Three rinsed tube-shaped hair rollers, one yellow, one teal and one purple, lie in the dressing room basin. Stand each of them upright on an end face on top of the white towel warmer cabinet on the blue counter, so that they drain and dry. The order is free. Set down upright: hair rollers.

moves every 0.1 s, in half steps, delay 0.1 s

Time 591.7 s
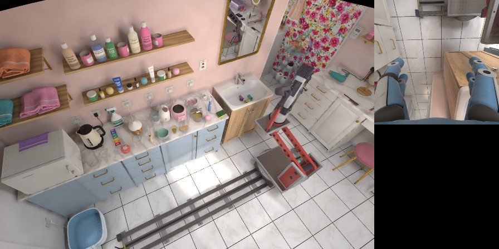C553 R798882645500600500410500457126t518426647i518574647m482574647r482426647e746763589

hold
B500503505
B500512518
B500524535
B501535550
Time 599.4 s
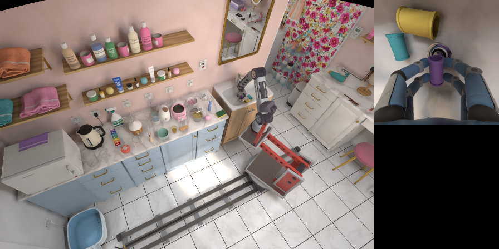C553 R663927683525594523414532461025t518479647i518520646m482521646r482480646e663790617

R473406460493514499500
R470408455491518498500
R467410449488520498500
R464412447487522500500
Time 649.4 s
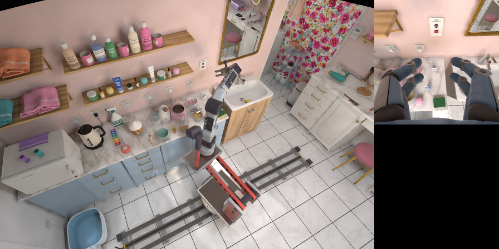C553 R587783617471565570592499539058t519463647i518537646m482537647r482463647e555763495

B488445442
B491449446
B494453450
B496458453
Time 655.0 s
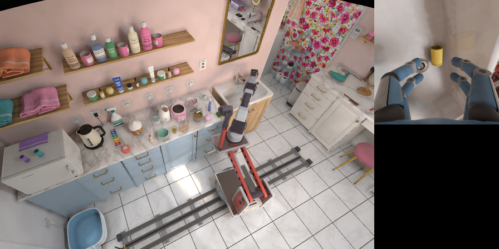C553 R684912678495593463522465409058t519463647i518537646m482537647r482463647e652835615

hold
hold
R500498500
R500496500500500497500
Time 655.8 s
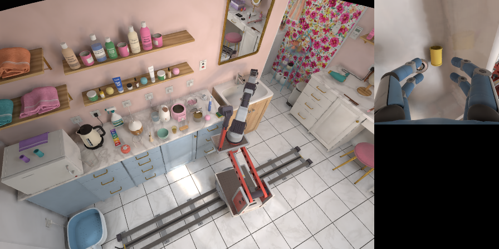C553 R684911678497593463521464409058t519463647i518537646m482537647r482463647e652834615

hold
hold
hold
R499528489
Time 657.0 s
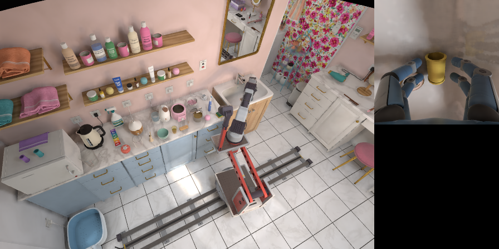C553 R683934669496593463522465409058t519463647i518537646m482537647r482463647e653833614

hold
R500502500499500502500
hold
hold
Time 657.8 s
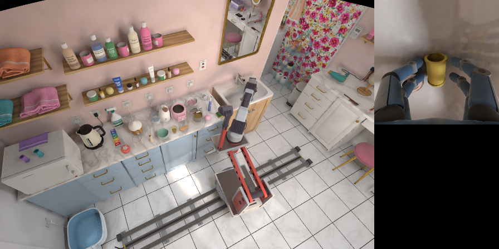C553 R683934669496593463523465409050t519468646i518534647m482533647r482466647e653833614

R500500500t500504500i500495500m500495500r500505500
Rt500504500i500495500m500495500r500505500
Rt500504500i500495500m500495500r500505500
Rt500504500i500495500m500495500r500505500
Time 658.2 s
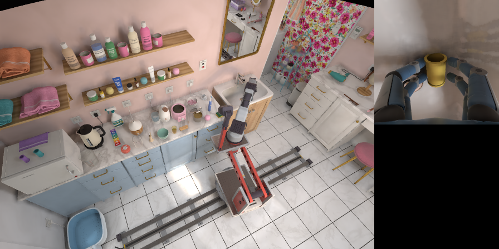C553 R683934669496593463522465409039t519473646i518528647m482528647r482472647e653833614

Rt500504500i500495500m500495500r500505500
Rt500501500i500499500m500495500r500505500
Rt500503499i500494498m500494498r500506498
Rt500508498i500487496m500487496r500512496
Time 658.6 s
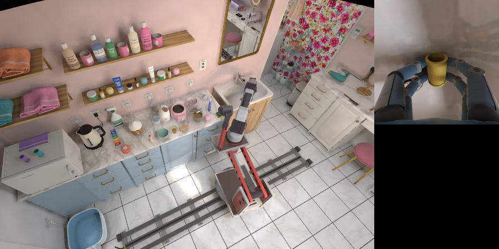C553 R683934669496593463522465409036t519474646i518526647m482525647r482474647e653833614

Rt500512496i500482494m500482493r500517494
Rt500511497m500483495
Ri500484495
Rm500484495
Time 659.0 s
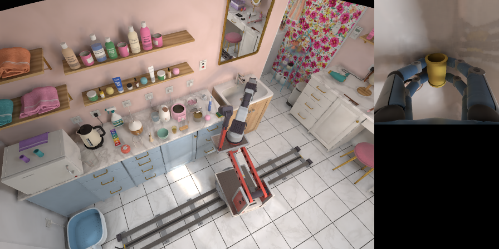C553 R683934669496593463522465409033t519475646i518525646m482524646r482475646e653833614

hold
R500496500
R502474504500498500500
R503446505501496498500
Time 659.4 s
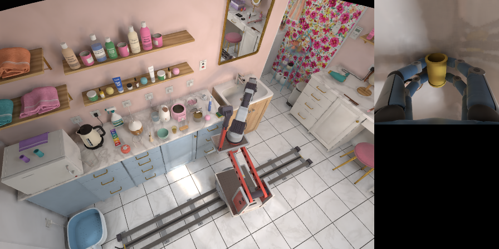C553 R683932669496593463523465409033t519475646i518525646m482524646r482475646e653832614

R507418501503492497500
R509402495502486494500
R515394489505480491500
R517392480506476489500
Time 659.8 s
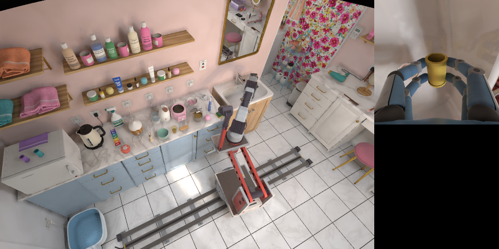C553 R685913668504594466530466411033t519476646i518525646m482524646r482475646e650819609

R519392471509472489500
R518394466509470489500
R521396463510468488500
R522400461513466487500
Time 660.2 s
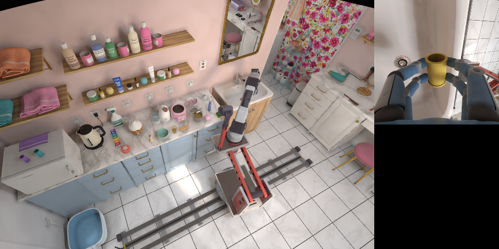C553 R690890662518595475546469417033t519476646i518525646m482524646r482475646e645798595

R520402460515466489500
R520406460515466489500
R520410460515468489500
R520412457516468490500
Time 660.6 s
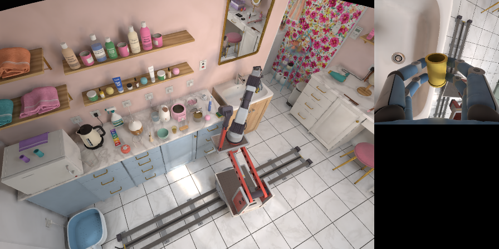C553 R695870654530595491563473427033t519476646i518525646m482524646r482475646e639781577

R519414458518468491500
R519416458519468490500
R518418460520468491500
R518418460521468494500
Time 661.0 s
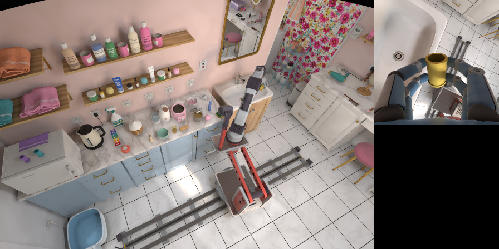C553 R699852645537592513577477441033t519476646i518525646m482524646r482475646e633770557

R518418460521470494500
R518420460522470495500
R516420462524470496500
R517420464524472496500
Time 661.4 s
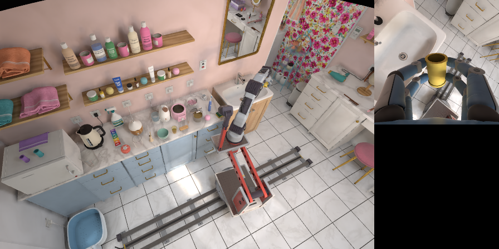C553 R702835638535587535588483456033t519476646i518525646m482524646r482475646e627764539

R515420466525472498500
R514420467527472499500
R514420467527472502500
R511420471527474502500
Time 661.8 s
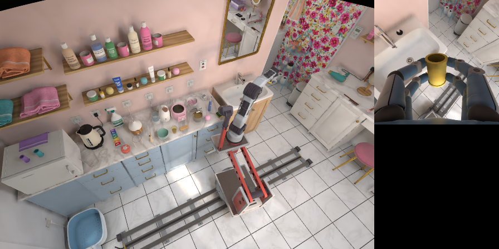C553 R705818631526578557595489472033t519476646i518525646m482524646r482475646e622763528

R510418475529476503500
R508420478530476504500
R505424481530478504500
R503430487527482505500
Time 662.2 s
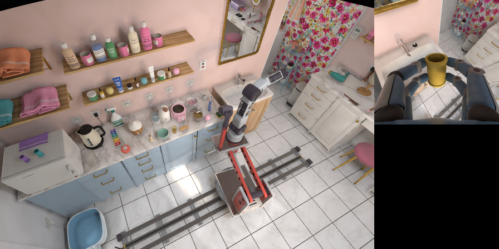C553 R706800627513564576599495487033t519476646i518525646m482524646r482475646e620763525

R499442492523488506500
R499456494519490505500
R500474497
R500490500504498501500
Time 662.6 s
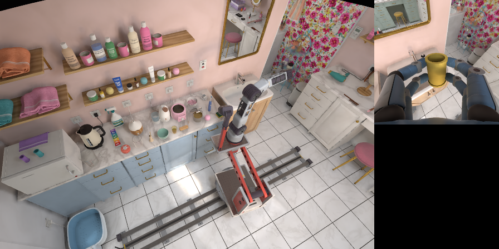C553 R706790625505554584600499494033t519476646i518525646m482524646r482475646e621763525

R499498502
hold
hold
hold
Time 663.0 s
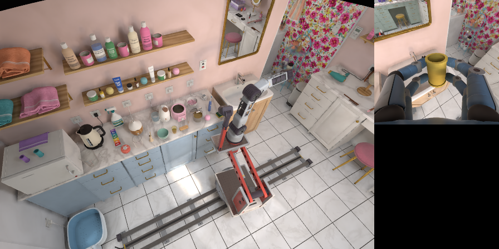C553 R706790626505553585600500494033t519476646i518525646m482524646r482475646e621763525

B500501501
B499504506
B499508512
B499512518
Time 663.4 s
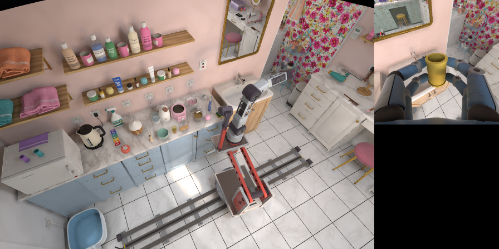C553 R701790626503553585600500496033t519476646i518525646m482524646r482475646e618763524

B498517524
B498521531
B498526537
B498531542
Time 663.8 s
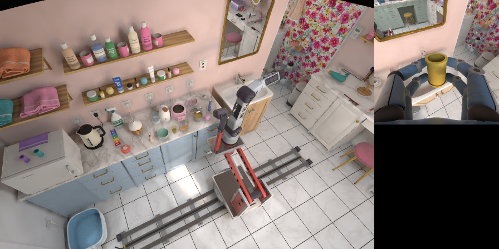C553 R678790627496553585600500505033t519476646i518525646m482524646r482475646e604763518

B499536547
B500540552
B502545557
B504550561
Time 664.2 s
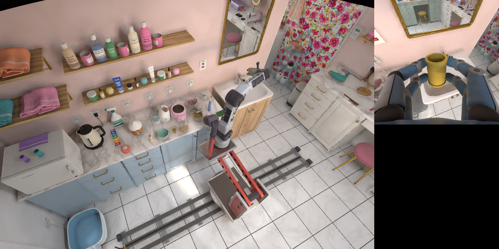C553 R635790625483553583598500520033t519476646i518525646m482524646r482475646e578763506

B506554566
B510558569
B514561573
B518564575
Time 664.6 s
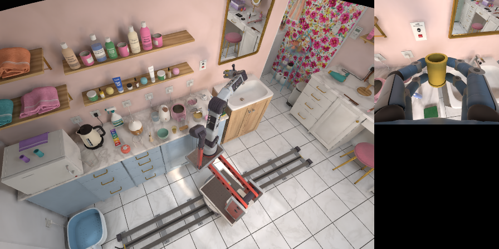C553 R574790615467553578592500539033t519476646i518525646m482524646r482475646e542763487

B522566578
B527567579
B532567581
B536566582
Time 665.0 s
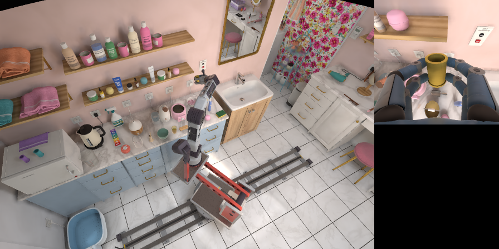C553 R503790592450553568581500559033t519476646i518525646m482524646r482475646e502763460

B540565583
B544562582
B547558581
B550554580
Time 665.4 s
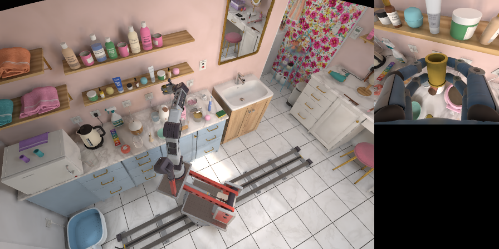C553 R433790558435553554564500577033t519476646i518525646m482524646r482475646e464763430

B551549579
B552545577
B551539575
B550534572
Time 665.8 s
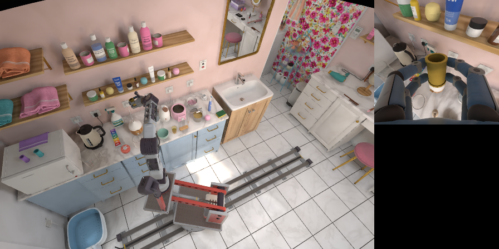C553 R373790517424553538545500589033t519476646i518525646m482524646r482475646e432763400

B548529568
B547524564
B543520560
B539517556
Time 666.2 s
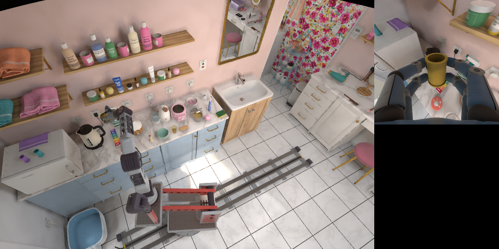C553 R330790479418553523527500596033t519476646i518525646m482524646r482475646e410763375

B536513551
B532510546
B527508540
B523505534
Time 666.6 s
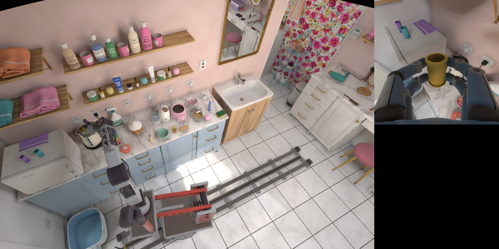C553 R304790449416553511513500599033t519476646i518525646m482524646r482475646e398763357

B519503528
B515503522
B510502516
B506501510
